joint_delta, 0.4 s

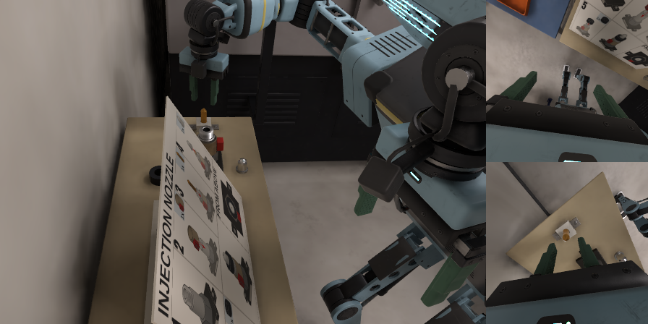R joints 12 99 22 106 -80 92 -33, 418 -503 98, -1 1 -100, -80 61 1, 42. L joints 158 39 -86 105 127 -107 73, 397 171 311, 0 0 -100, 0 -100 0, 110. Torso joints 358. Base. Camera 663 355 636, -30 -70 -64, -94 34 7

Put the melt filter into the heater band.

R476482477508469461498490 B500500500
